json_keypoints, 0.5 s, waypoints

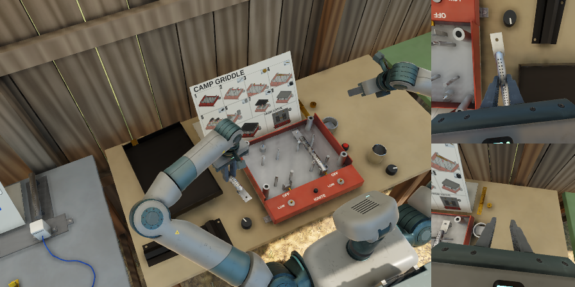R 565 -339 193, 58 0 -82, 0 -100 0, 38. L 478 219 83, 1 0 -100, -23 97 0, 21. Base. Camera -149 462 1239, 55 -18 -82, -37 -93 -5
{"right": {"points": [495.8, -338.8, 291.0, 565.1, -309.7, 193.1, 564.9, -367.8, 192.9]}, "left": {"points": [477.1, 218.8, 203.4, 473.3, 239.3, 83.4, 482.8, 199.3, 83.3]}, "base": [0.0, 0.0, 0.000]}

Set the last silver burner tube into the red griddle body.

{"right": {"points": [496.2, -338.9, 291.1, 565.6, -309.8, 193.2, 565.4, -367.9, 192.9]}, "left": {"points": [472.8, 180.3, 280.3, 457.1, 190.1, 160.3, 490.0, 173.0, 160.3]}}
